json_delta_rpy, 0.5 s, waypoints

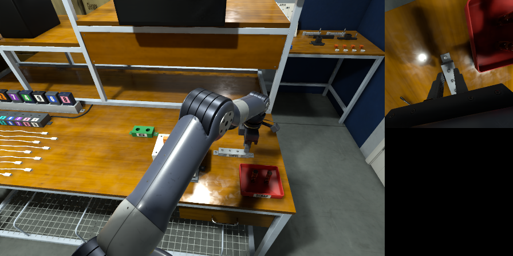R 594 -321 54, -1 1 -100, -100 -1 1, 24. Base. Camera -9 -187 710, 72 11 -68, 13 -99 -3

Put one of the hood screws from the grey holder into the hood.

{"arm": {"position": {"x": -0.5, "y": 1.1, "z": -20.0}, "grip": 0.13}, "base": {"forward": -0.1, "left": 0.0, "turn_left": 0.0}}
